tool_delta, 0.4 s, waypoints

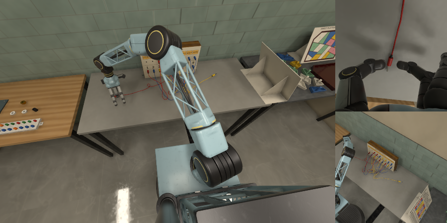R -406 744 634, -4 100 -8, 43 -5 -90, 27, tips 0 -26 158, 30 125 157, 0 24 160, -30 124 157. Base. Camera 781, 0 85 53, 100 0 0

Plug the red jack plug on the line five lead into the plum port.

R499502536499500500499t500501500i500499500m500500500r500500501 B500500500
